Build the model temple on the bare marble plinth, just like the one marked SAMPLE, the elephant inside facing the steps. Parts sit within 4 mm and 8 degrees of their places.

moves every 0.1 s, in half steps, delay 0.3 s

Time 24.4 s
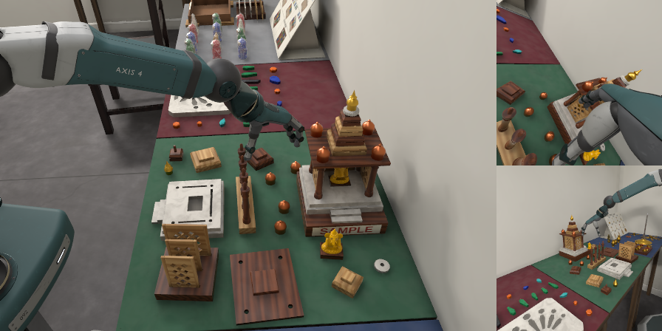C542 R507640421500600500590500543096t515488623i523605624m506606625e407558369

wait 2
Ri501500500
Ri502500500m501500500
Rm502500500
Rm502500500
hold
Ri501500500
hold
Rt500501500i500499500m500499500
R500500496494490499500t500503501i500497501m500498500
R502500488481476497500t500501500i500499500
R504500480471464496500
R502500474464454495500i500501500
R504500471462446496500
R505500469459442496500
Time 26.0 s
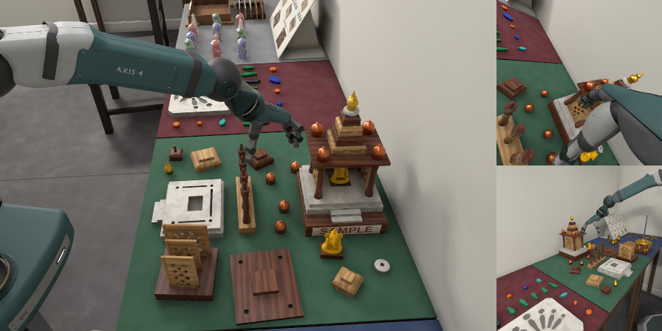C542 R507640420501600494587502550096t515490624i524603625m506605625e407558369

R508502468459440496500
R508504468461438497500
R510502469462436498500
R514502469464436499500
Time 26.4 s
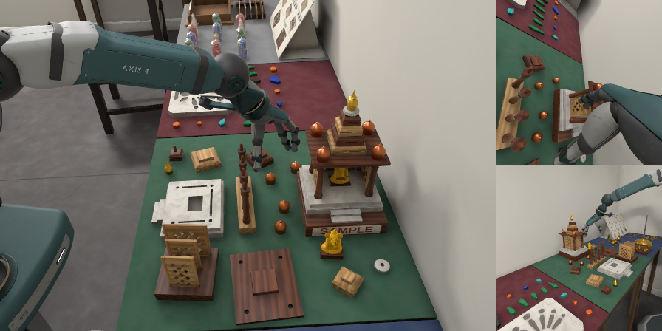C542 R508640413512595470563516576096t515489623i524605625m506605625e409559370

R520502467464436499500
R522504467466436500500
R527504467468434501500
R531506467470434502500
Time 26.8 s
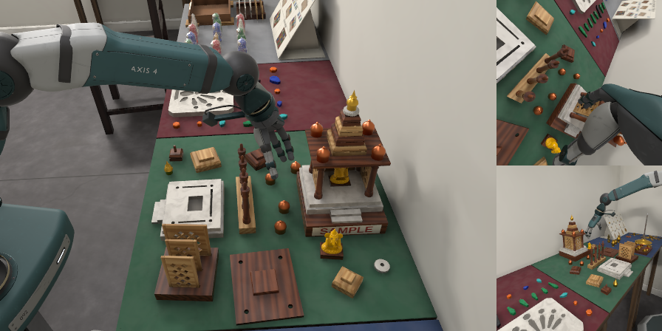C542 R511640407532583455525538589096t515489623i524604625m506605625e412561370

R537508465470432502500
R539512464471432503500
R544520464473432504500
R549526463474432507500
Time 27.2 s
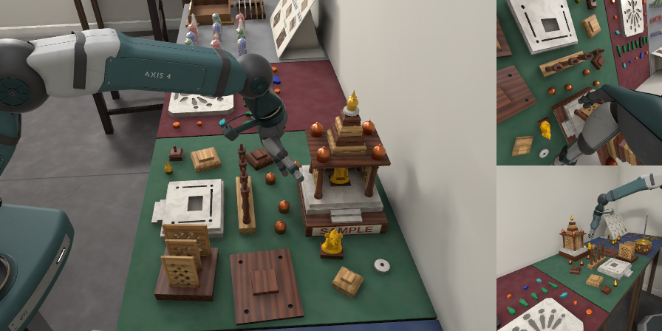C542 R517640400553573457484559579096t515489623i524604625m506605625e417564370

R551538464478434507500
R551550464480436508500
R546564468486446506500
R536574474489460503500
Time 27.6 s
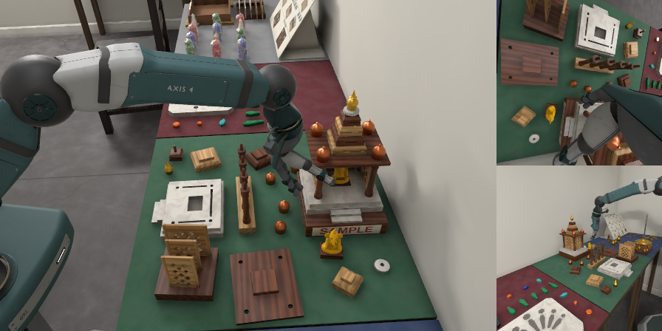C542 R527644394569567473449571549096t515489623i524604625m506605625e425571369

R522572484495474502500
R509560491497486501500
R503540495
R501518498
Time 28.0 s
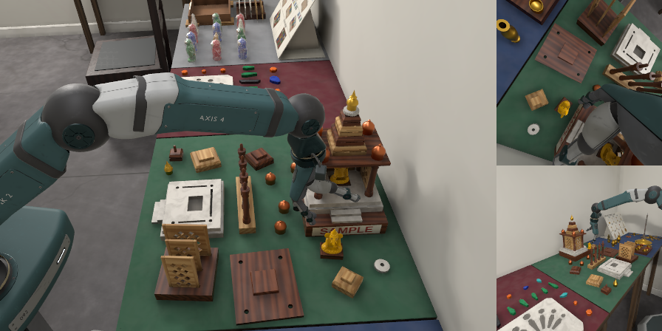C542 R537657388572569493433572517096t515489623i524604625m506604625e435582368

R500504500500500500500
hold
hold
R498514499
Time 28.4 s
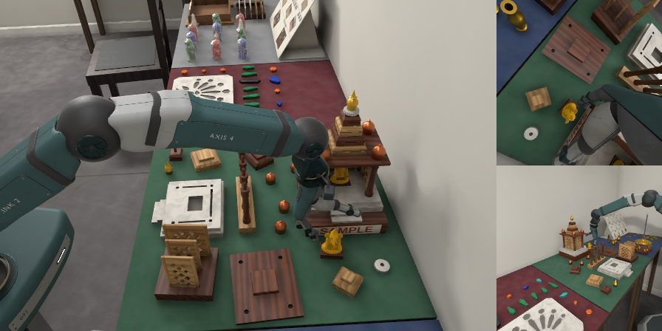C542 R538666387572569497432572511096t515489623i524604625m506604625e437585368

R498536499
R499548497
R499546497
R504530497
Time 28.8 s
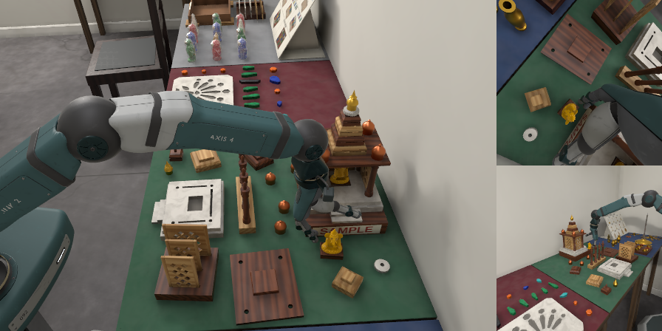C542 R538668387572569497432572511096t515489623i524604625m506604625e438586368

R512512495
R521502491
R527500487
R533500486
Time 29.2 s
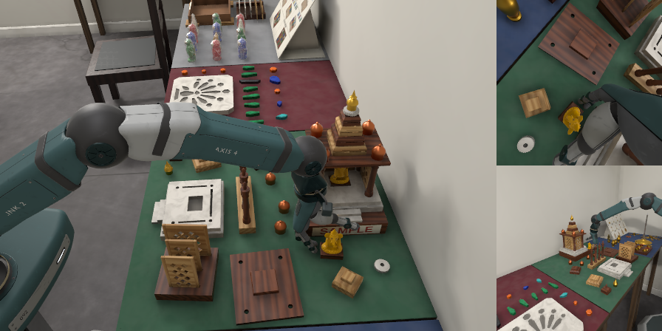C542 R539676387572569497432572511096t515489623i524604625m506604625e439589369

R538500484500500500500
R542500481
R543500480
R528496485
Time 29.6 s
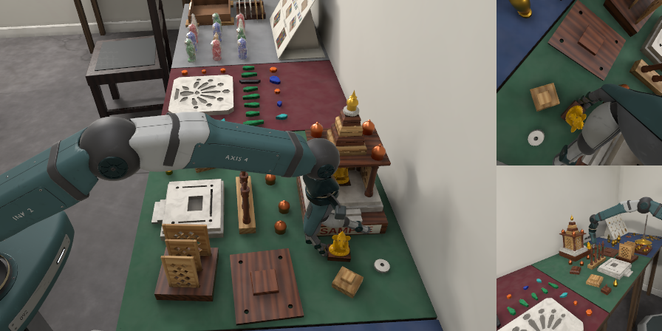C542 R545676384572569496431572511096t515489623i524604625m506605625e443595368

R506492497
R495484502
R495478502500500500500
R499482502
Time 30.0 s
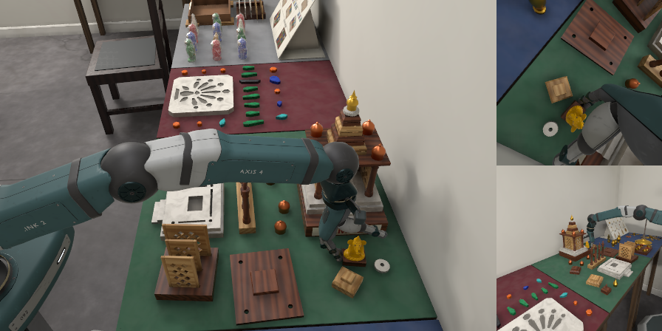C542 R551676381572569496431572511096t515489623i524604625m506605625e448606367

R500490500
hold
hold
R500496500t500502501i500499500m500499500
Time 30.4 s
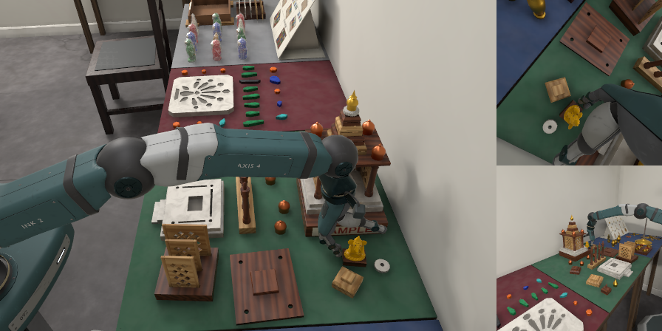C542 R551672382572569496431572511096t515489623i524604625m506605625e447604367

R500478500t500516501i500488501m500488500
R500454500i500488500
R500430500i500489500m500488500
R496416498500502500500t500510500i500490500m500488500
R490408490502510501500t500514500i500488500m500488500
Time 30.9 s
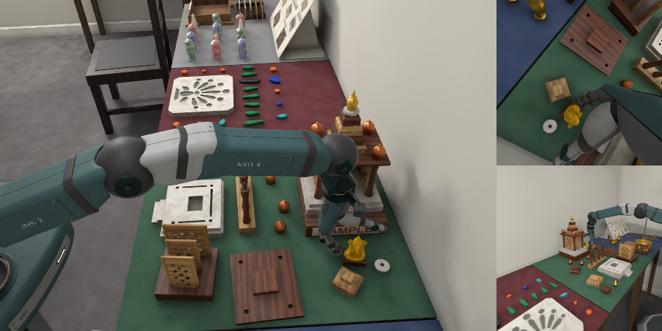C542 R551670382572569496431572511092t515493624i524600626m506601625e447603367

R479406480502518501500i500489500m500488500
R464418465503524504500t500504500i500490500m500495500
R449436450503528504500t500502500i500495500m500495500
R434458440503532504500i500499500m500498500
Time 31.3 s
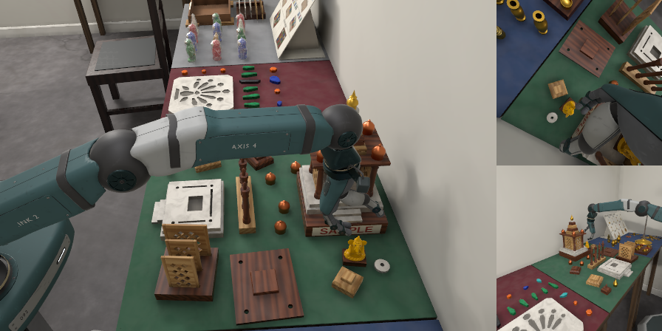C542 R550654381572569494432572513058t515511625i524584626m506584625e445599366

R423476436503534506500t501511498i500496499m500494498
R418490436503536506500t500503500i500497500m500498500
R416496437503536506500t501510498i500493499m500494499
R413498438502536505500t499496501i500501500m500501501
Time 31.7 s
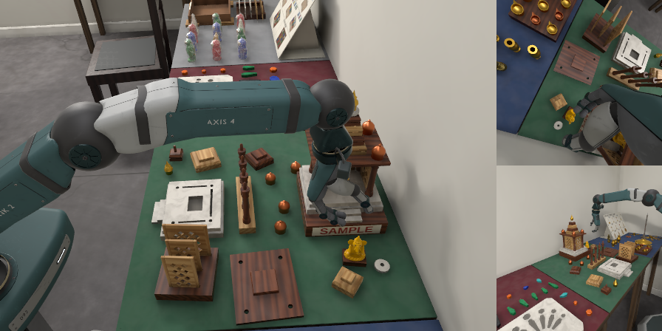C542 R540640371568571482434570528044t515517625i524576626m506577625e436582362

R413500442502536505500i500503500
R411500446502538505500
R411500450502536505500
R412500453502536505500
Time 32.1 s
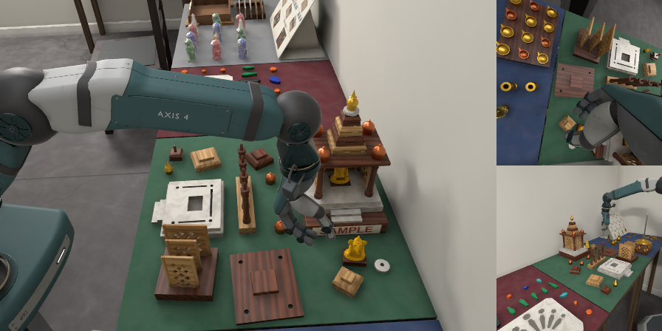C542 R522639357559573467442567545032t516525624i524571625m506572625e422566356

R416500458502534505500
R431500468503522504500
R450500478501510503500
R474500489
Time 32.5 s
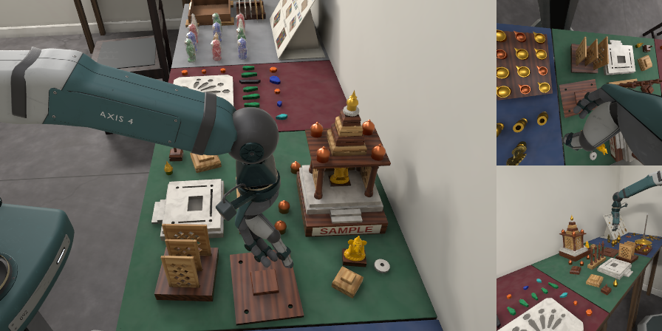C542 R502639346547576455454565561041t515519625i524575625m506575625e408556352

hold
hold
hold
B499500501
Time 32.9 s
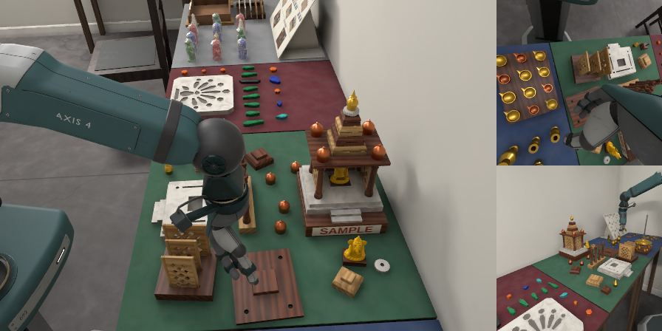C542 R491639340541576450460564566041t515519625i524575625m506575625e400552350

B495500508
B486500521
R496498503 B476499536
B466498550
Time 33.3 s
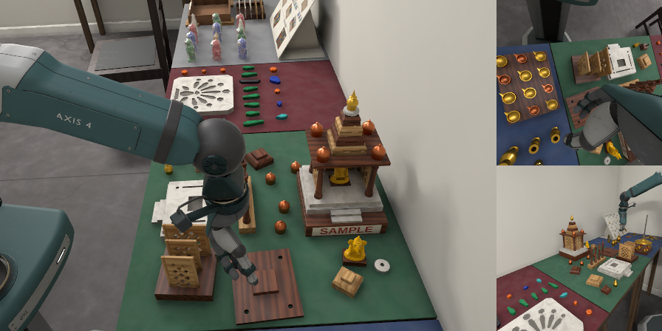C542 R491639340541577450460564566041t515519625i524575625m506575625e400552350

R496498503 B458498561
R499498502 B453497568
B450497574
B449496575
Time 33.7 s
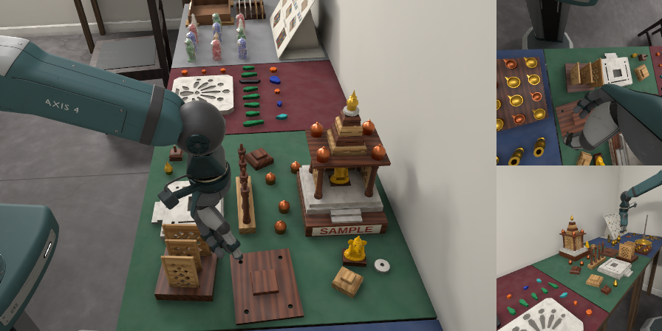C542 R483639355545577455453564561041t515519625i524575625m506575625e391552356

B451497572
R498500499 B455497566
B461498556
R503502499 B468498546
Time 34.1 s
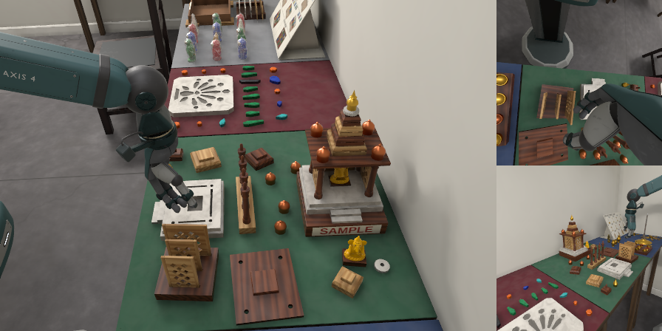C542 R459639384554577465442564550041t515519625i524575625m506575625e369552365

B478499532
B488499516
R505502498 B496500508
B500500515
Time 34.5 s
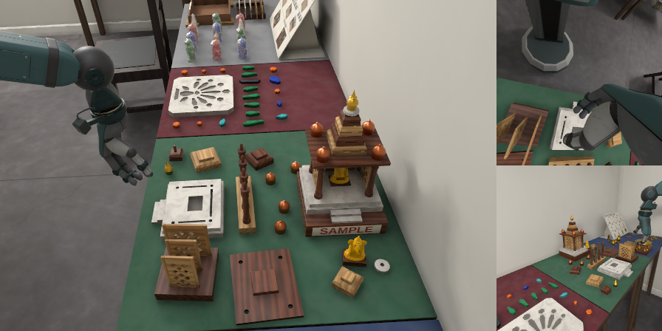C542 R435639403559577475434564540041t515519625i524575625m506575625e350552369

B501500531
B501500547
R497498501 B500500559
R499500502 B500500568
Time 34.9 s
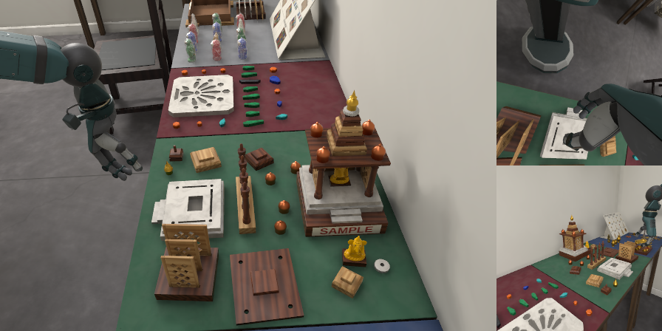C542 R430639407560577477432564537041t515519625i524575625m506575625e346552370

B500500573
R499500502 B500500575
B500500573
B500500568
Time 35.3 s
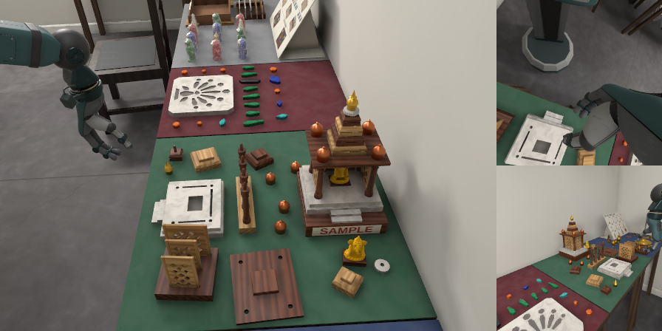C542 R419639426563577487427564525041t515519625i524575625m506575625e342552377

B500500560
R501500498 B500500548
B500500534
R503500499 B500500519
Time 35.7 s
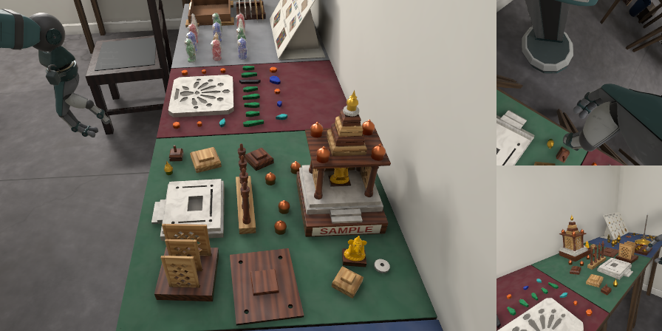C542 R400639449564577501424564510041t515519625i524575625m506575625e336552384

R503500499 B503500505
R503500499 B510499494
B520499487
R504502502 B532499482
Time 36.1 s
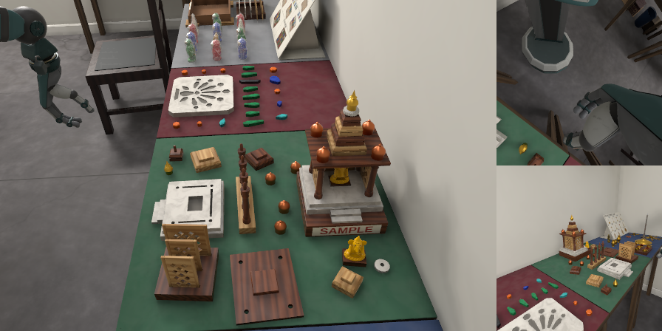C542 R389639459564577508423564501041t515519625i524575625m506575625e332552387

B542499478
R502502501500502500500 B550498472
R503502499 B557498468
R503500499 B564498465
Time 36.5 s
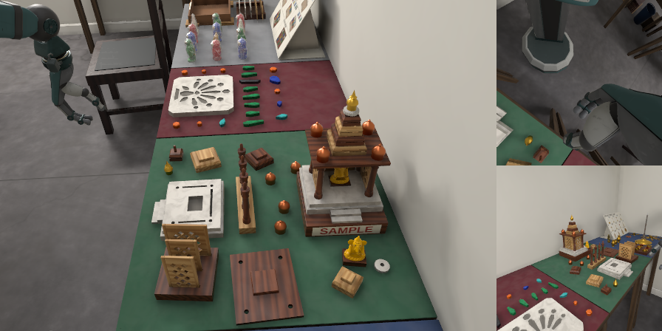C542 R398639461564577506423564504041t515519625i524575625m506575625e338552392

B567498463
B569497460
B570497459
R501500498 B568497461
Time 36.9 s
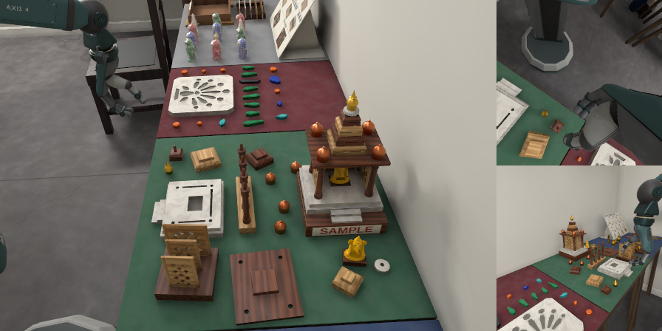C542 R424639469564577499424564512041t515519625i524575625m506575625e359552405

B565498464
B559498467
B553498470
B544499474
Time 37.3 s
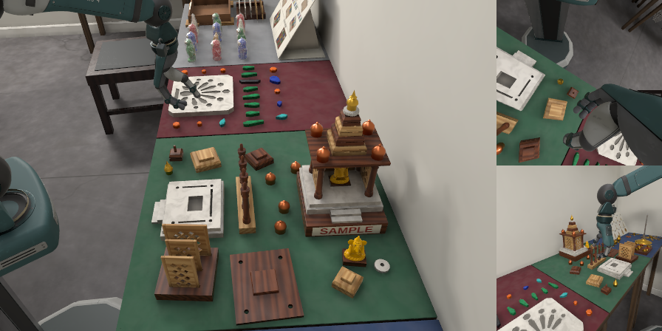C542 R459639474564577491426564521041t515519625i524575625m506575625e386552419

R498498499 B535499481
B524499486
R497498501 B513499493
B504500494
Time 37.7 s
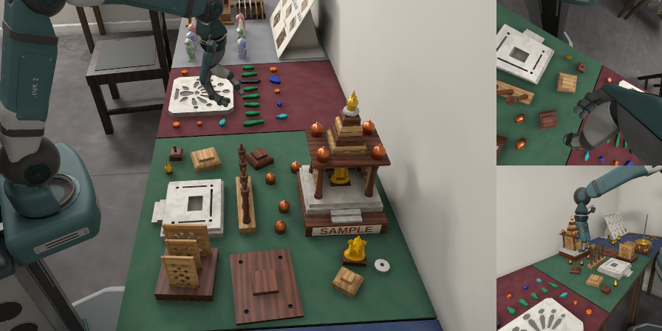C542 R486639475562577486428564527041t515519625i524575625m506575625e407552427

B500500484
R501500498 B499500467
B500500451
R502500496 B500500439
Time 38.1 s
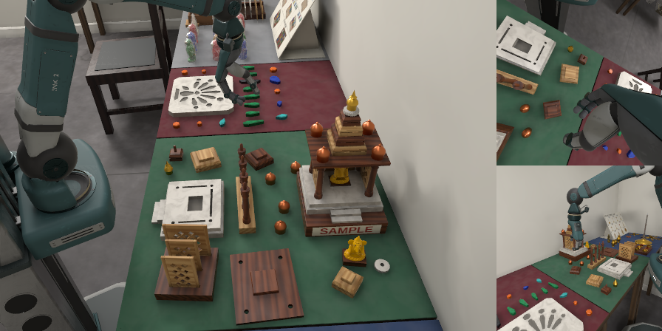C542 R493639476562577484429564529041t515519625i524575625m506575625e414552429

B500500431
B499499427
R501500498 B499499427
B500499431
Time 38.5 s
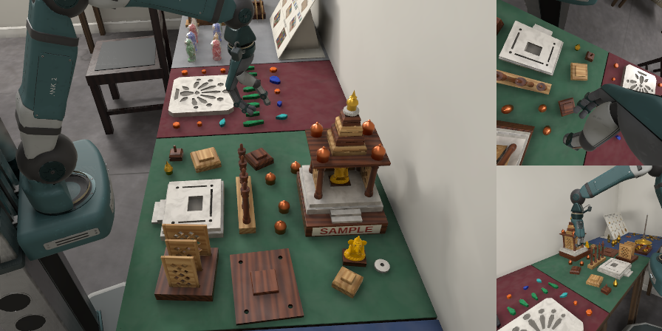C542 R501639460560577477433564538041t515519625i524575625m506575625e417552424

B500499440
B500499452
R499500502 B499499467
B500499483
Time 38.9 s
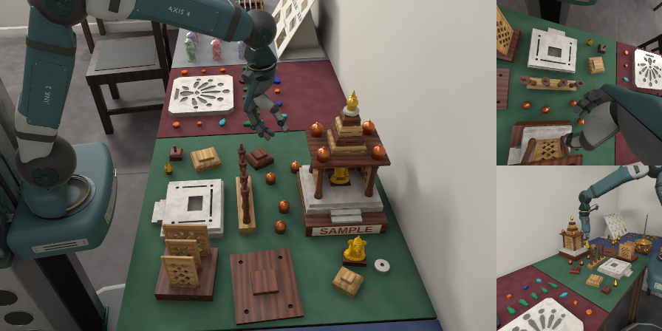C542 R510639432554577465442564551041t515519625i524575625m506575625e420552415

R499500502
R500500504
hold
hold
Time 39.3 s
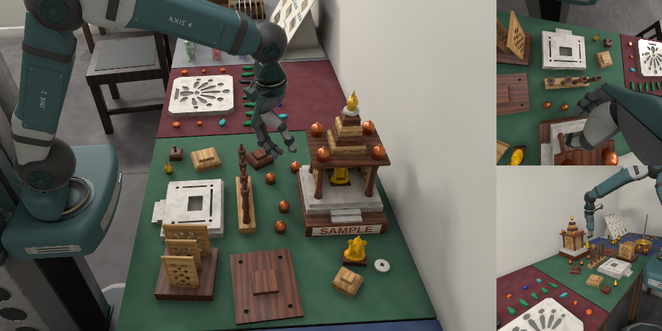C542 R513639418550577459448564557041t515519625i524575625m506575625e421552410

hold
R506490485500506500500 B500500500
R512482465500512500500
R520484449501522503500
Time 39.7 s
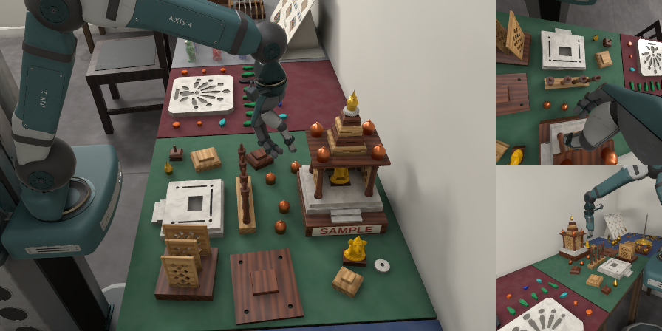C542 R513639419550577459448564557041t515519625i524575625m506575625e422552410

R526490442501530503500
R531494437501534503500
R534494436501536503500
R539498439501536503500
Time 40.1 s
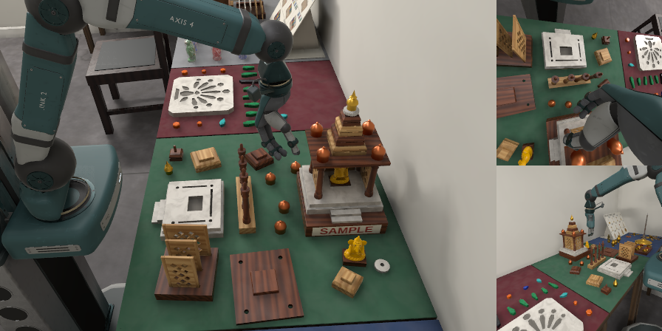C542 R515636413546577455453563561041t515519625i524575625m506575625e423553408

R549500442501536503500
R559504445501534503500
R567508450501534503500
R575516456501534503500
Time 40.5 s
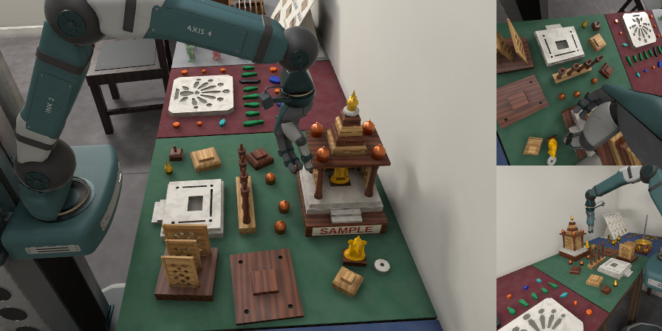C542 R522635399531578446468562572041t515519625i524575625m506575625e431557405

R580528461501534503500
R579544467501532503500
R571560472500532500500
R555576482500530500500
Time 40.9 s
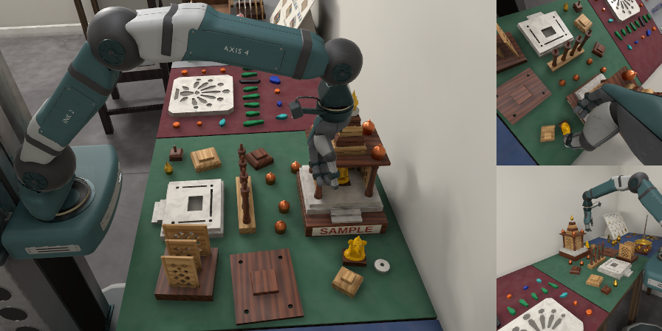C542 R535637389514579441486561578041t515519625i524575625m506575625e447568401

R538582488501528503500
R522570493499518502500
R511552497500508500500
R503524499
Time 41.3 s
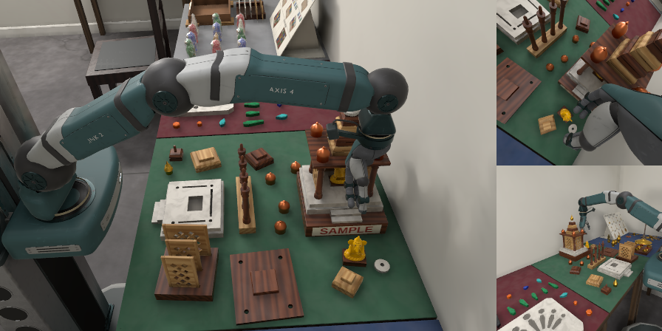C542 R549649383498580440503560580041t515519625i524575625m506575625e463589398

R500510500
hold
hold
R496504503
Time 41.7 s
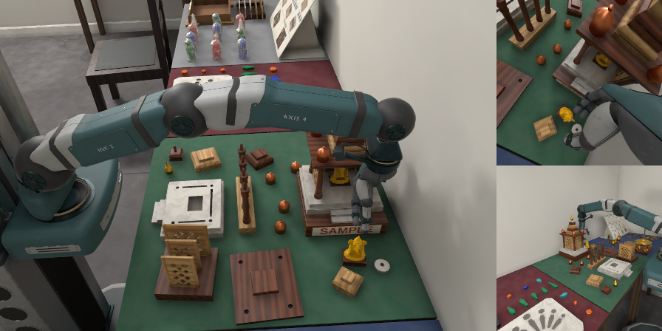C542 R551660382492580440510560579041t515519625i524575625m506575625e468598397

R495512502501498498500
R495532502
R498550499
R500558500500500500500
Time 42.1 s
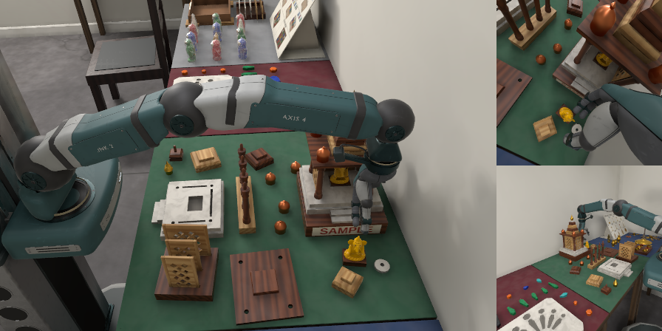C542 R551660382492580440510560579041t515519625i524575625m506575625e467597397

R500554500
R500540500
R500528500
R500514500
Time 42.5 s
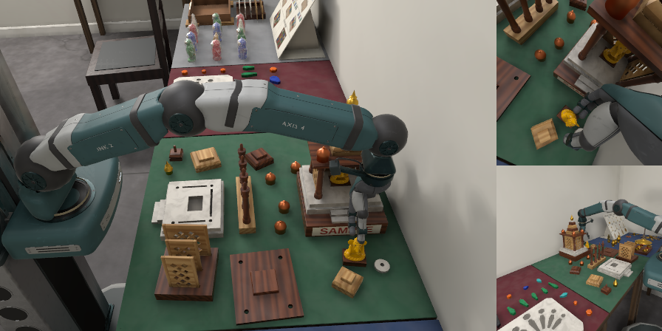C542 R551670382493580440510560579041t515519625i524575625m506575625e468597397

hold
R500500500
hold
Rt500507500i500496500m500495500
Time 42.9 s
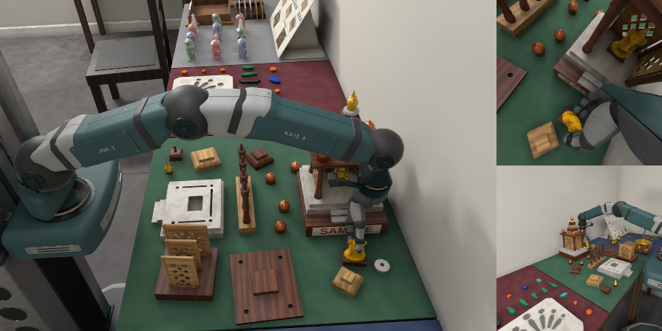C542 R551676382493580440510560579041t515519625i524575625m506575625e468599397

hold
Rt500507500i500496500m500495500
Rt500506500i500496500m500495500
Rt500501500i500496500m500495500
Ri500496500m500495500
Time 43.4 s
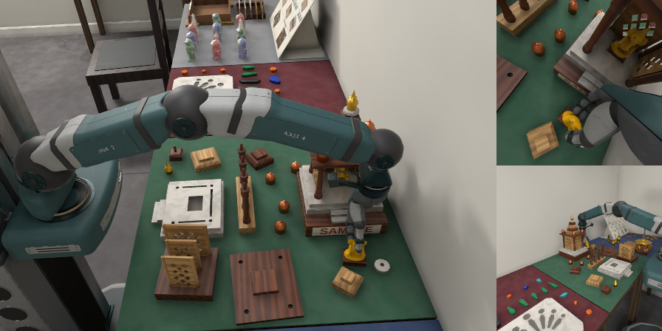C542 R551676382493580440510560579031t515525625i524571625m506571625e468599397

Ri500496500m500500499
Ri500496500
Ri500496500
Rt500505499i500499500m500498500
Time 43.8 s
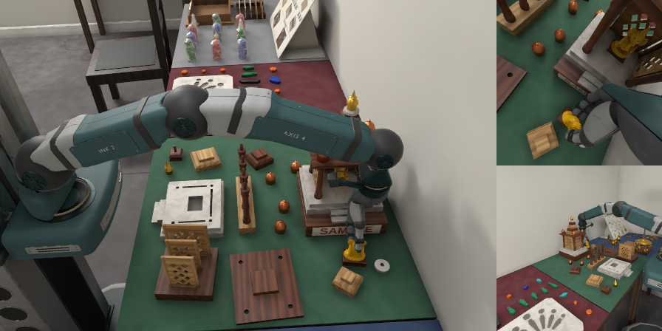C542 R551676382493580440510560579027t515525625i524567625m506567626e468599397

Rt501512497i500497499m500495499
Rt502517495i499495498m500493498
Rt501515496
Rt501512497
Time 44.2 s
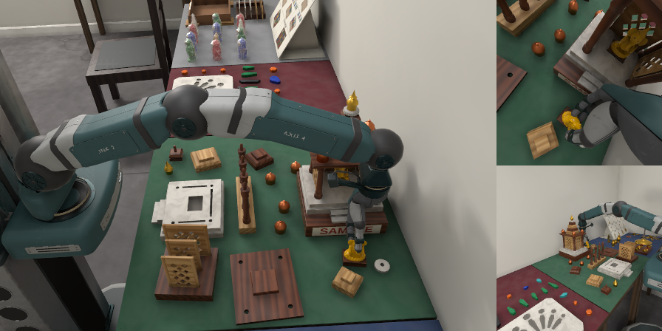C542 R551676382493580440510560579025t515526625i524565626m506567625e468599397

Rt501513497m500493498
Rt501514496i499494498m500492497
Rt501515496
R500498500
R500480500
R500458500t501513497m500493498
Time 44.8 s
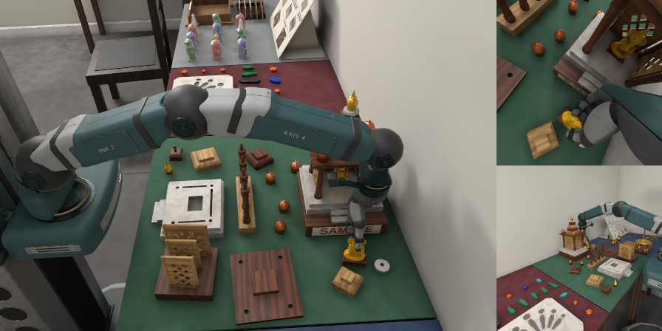C542 R551676382493580440510560579023t515528624i524564625m506567625e468599397

R501430498t500507499i500497500
R500410500i499495499
R498398499t500506498i499494499m500496499
R498398499t501508497i499494498
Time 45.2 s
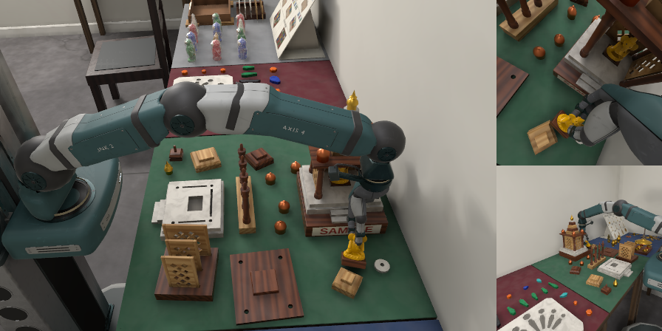C542 R551670383493580440510560579014t515534623i523563624m506563624e468598397

R500416500t501510496i499494498m500496498
R500440500t501510497
R500470500t501511497i499493498m500494498
R498490499m500495499
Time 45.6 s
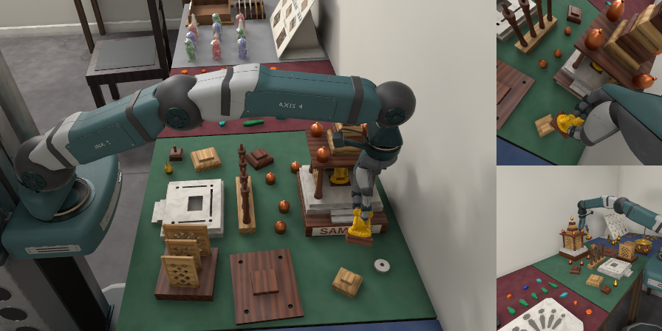C542 R551649382493580440510560579014t515533623i523562625m506563624e466594397

hold
Ri499492498
R500500500 B499500500
B492500500
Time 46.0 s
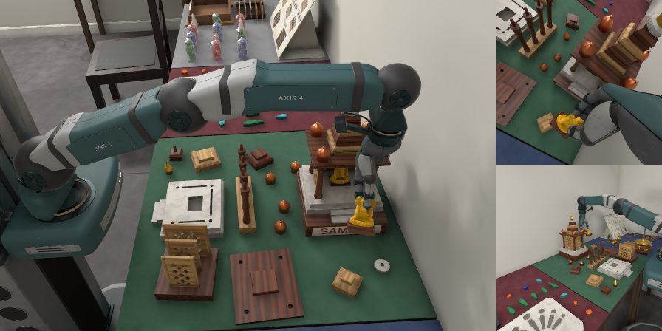C542 R550644382493580440510560579013t515533623i523562625m506562624e467595397

B480500499
Rt501512496m500495498 B466500497
B453500495
B444501494
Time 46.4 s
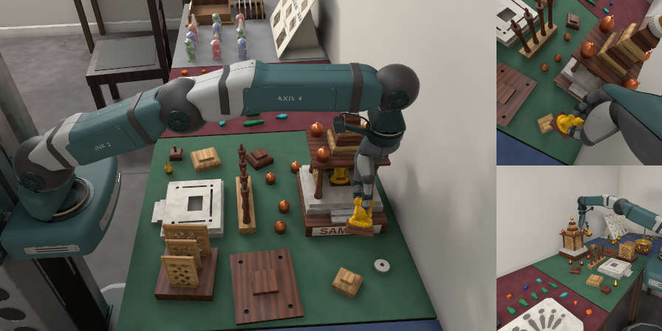C542 R549644383493580440509560579013t515533623i524561625m506561624e466596397

B439501494
B438500496
B441500498
B448500497
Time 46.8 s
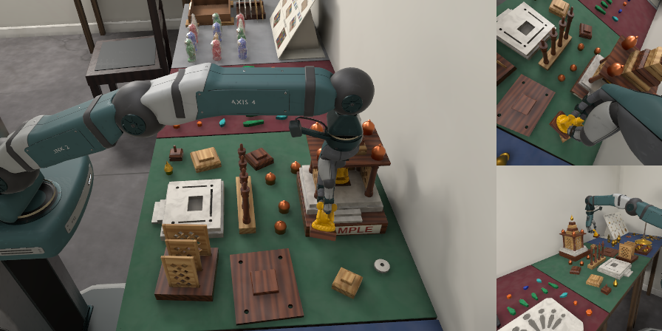C542 R528644380492580440510560579013t515533623i524561625m507561624e448596396

B459500497
B472500499
B486500499
hold
